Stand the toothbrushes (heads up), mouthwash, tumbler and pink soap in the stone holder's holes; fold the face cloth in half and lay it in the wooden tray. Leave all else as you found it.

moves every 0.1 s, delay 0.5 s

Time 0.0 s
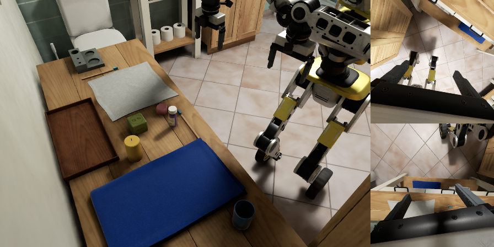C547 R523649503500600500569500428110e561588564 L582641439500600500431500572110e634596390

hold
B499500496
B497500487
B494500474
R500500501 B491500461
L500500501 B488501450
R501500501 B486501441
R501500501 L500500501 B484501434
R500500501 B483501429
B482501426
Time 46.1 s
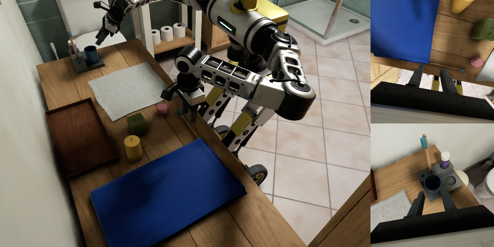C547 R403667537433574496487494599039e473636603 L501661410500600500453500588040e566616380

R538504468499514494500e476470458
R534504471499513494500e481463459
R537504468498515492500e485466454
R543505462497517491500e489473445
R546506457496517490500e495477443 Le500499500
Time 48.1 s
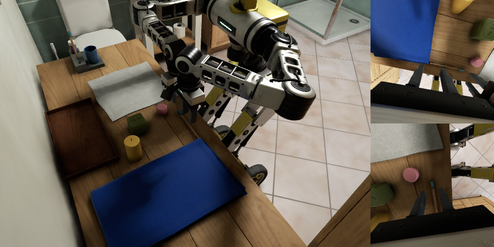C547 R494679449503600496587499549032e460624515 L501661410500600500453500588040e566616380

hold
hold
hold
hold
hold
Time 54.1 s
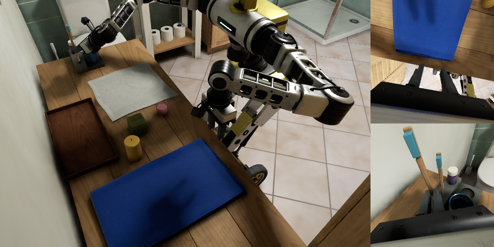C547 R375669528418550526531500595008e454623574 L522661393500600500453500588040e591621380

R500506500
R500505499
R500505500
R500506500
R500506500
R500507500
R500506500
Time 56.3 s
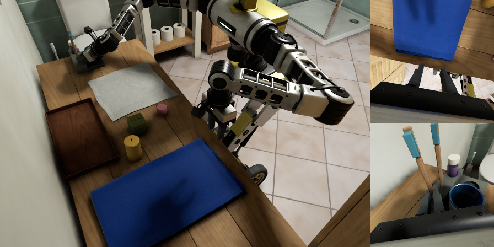C547 R374680528418550526531500595008e454627572 L522661393500600500453500588040e591621380

hold
hold
R505497499
R513492496
R525489488499495499500
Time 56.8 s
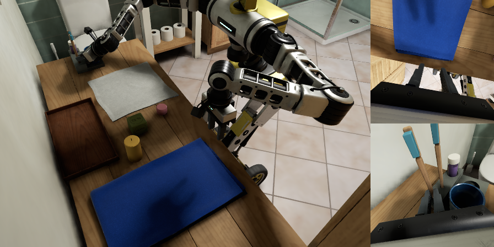C547 R374680528418550526530500595020e454627572 L522661393500600500453500588040e591621380

R539491477496488496500
R548496470494482493500
R551500464494478490500
R553503461494477487500e506493513
R555503461495478485500
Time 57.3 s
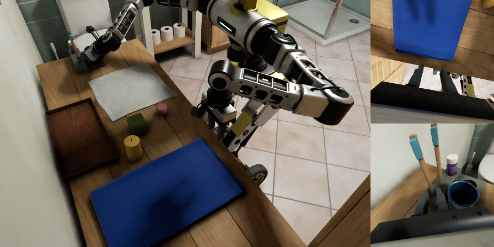C547 R381677525417551523527500596020e454626574 L522661393500600500453500588040e591621380

R556503462497481483513
R557502462499484483500
R558500462501486484513
R559499464503489484500e490489471
R559498466505492487513e489487461
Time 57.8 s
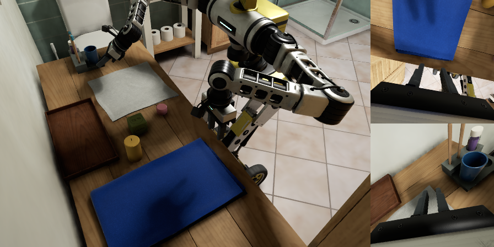C547 R409677506427567486490509599020e458622583 L522661393500600500453500588040e591620380

R559498467507494490500 L500500500
R558498468508495495509
R556498469507496500500
R554500469504496506500
R552502469500495512500
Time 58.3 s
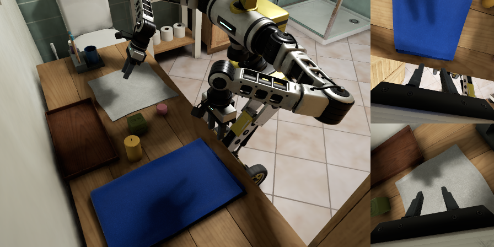C547 R441677486454585475471512595059e454618570 L522661393500600500453500588040e591621380

R547504472497494515500
R539505475494493516500
R529504481494494513500e518500456
R518503489495496509500
R508502495497497505500
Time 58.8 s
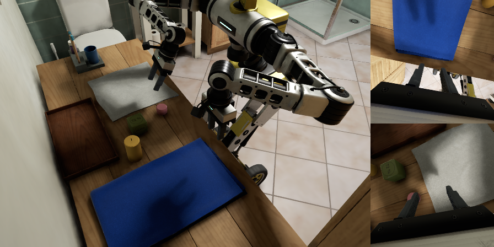C547 R474677467449583478461501592068e453615535 L522661393500600500453500588040e591621380

R503501498
hold
hold
hold
hold
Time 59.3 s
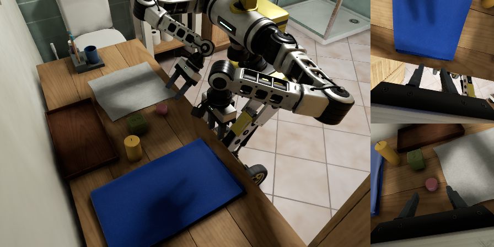C547 R485678460437571467454500589068e462615514 L522661393500600500453500588040e591620380

R496504498
R491509496
R487515494
R484519491
R483520490
R483519491
R486516493
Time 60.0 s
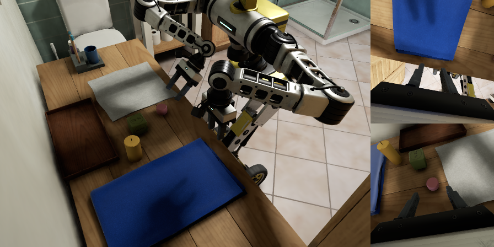C547 R484680459437571467453500589068e461616514 L522661393500600500453500588040e591620380

R489512495
R493508497
R497504498500500500500
R499501499
hold
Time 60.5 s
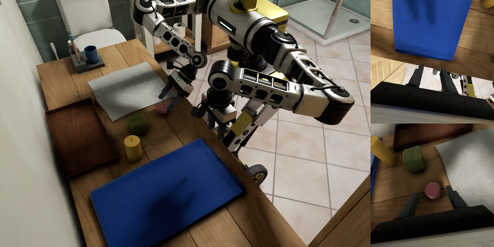C547 R475690455437571467454500589068e460621516 L522661393500600500453500588040e591620380

R500500500500500500465
hold
hold
hold
hold
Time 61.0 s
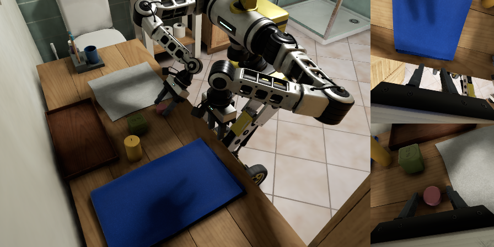C547 R473693453437571467454500589068e460622516 L522661393500600500453500588040e591620380

hold
R501494500
R500486500
R500476500
R498470501
R491473505498497501500
R481481511496493502500
